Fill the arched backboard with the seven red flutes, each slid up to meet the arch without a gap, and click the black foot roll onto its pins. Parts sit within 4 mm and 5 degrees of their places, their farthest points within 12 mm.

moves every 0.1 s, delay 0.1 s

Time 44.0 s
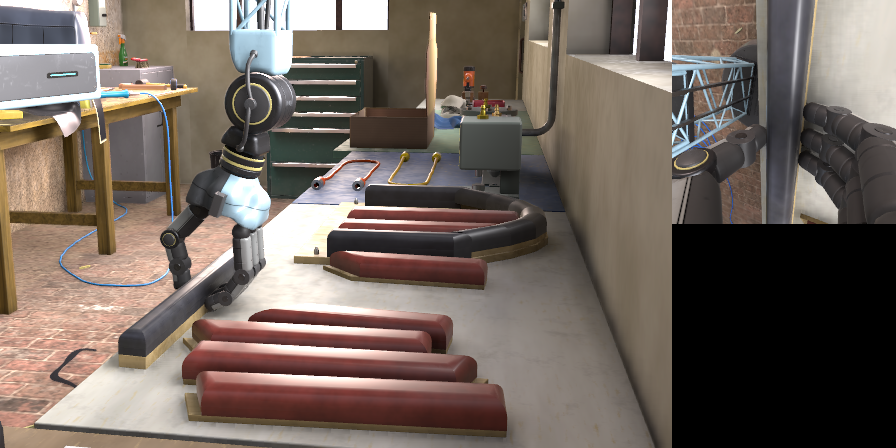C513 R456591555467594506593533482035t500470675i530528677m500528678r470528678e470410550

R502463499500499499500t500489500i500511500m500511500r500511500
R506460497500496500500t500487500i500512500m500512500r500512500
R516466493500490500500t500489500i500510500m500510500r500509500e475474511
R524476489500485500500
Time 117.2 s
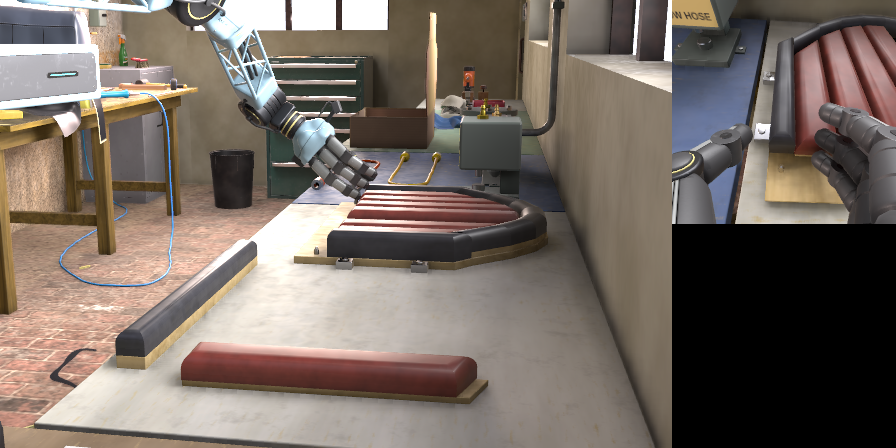C513 R519581727580558485482500402068t500453676i530545678m500545678r470545678e439482641

R501499500
R499499500
hold
R499499500
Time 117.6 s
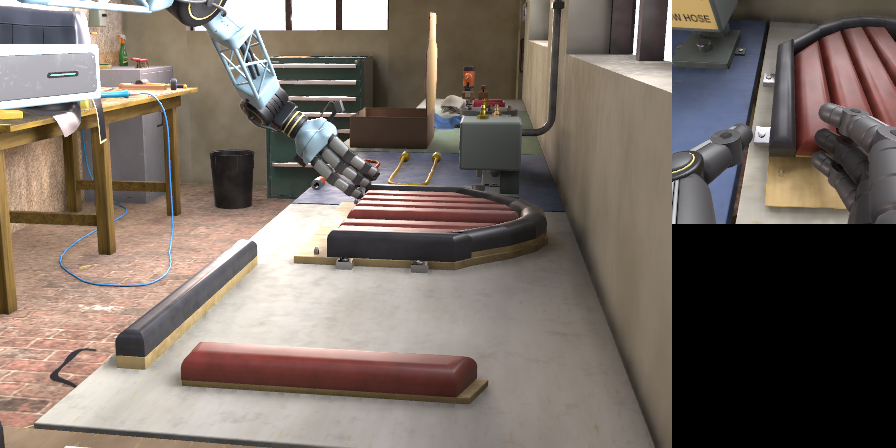C513 R520581727580558485482500402068t500453676i530545678m500545678r470545678e439482641

R499499500
hold
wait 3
R493489497
R486479493
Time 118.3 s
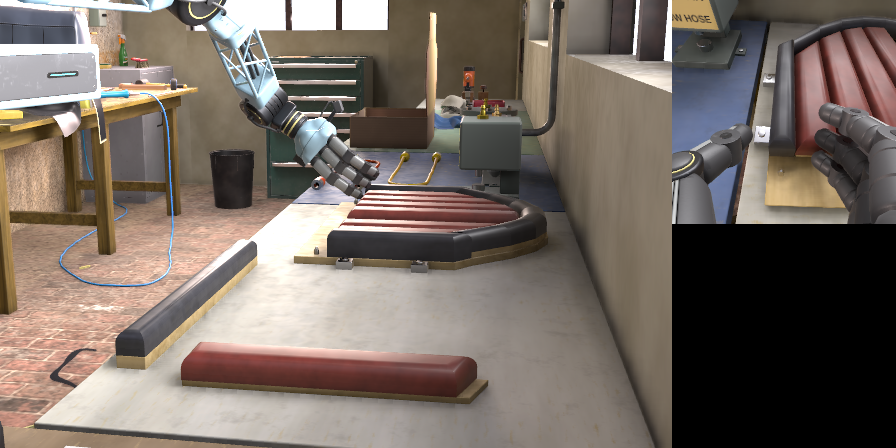C513 R520581727580558485482500402068t500453676i530545678m500545678r470545678e440482641

R486474483
R491478472
R496482461
R495487453499500500500e515452477
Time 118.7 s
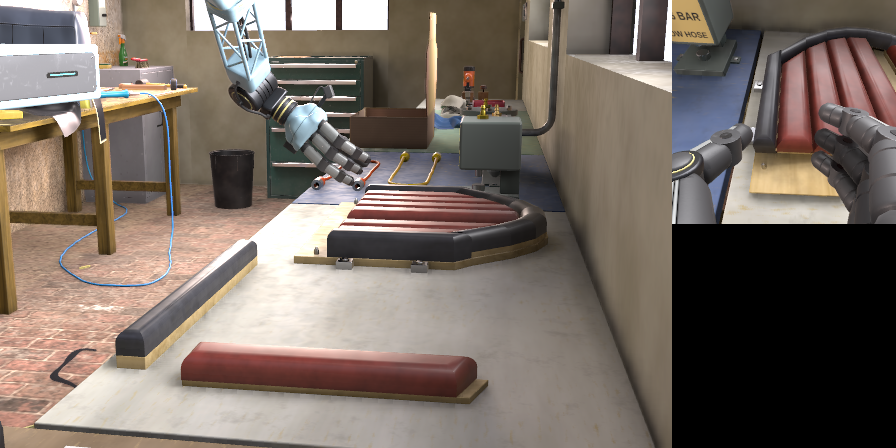C513 R515572719581558486482501402068t500453676i530545678m500545678r470545678e444467637

R494491445e515455475
R493494441
R494497439
R494498439
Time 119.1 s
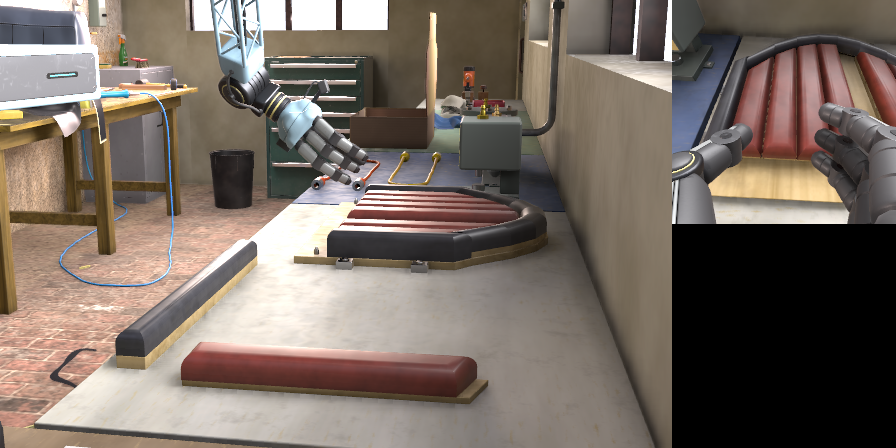C513 R512568698581557487483500401068t500453676i530545678m500545678r470545678e450448627

R493498439
R493499438
R494500438
R494500439
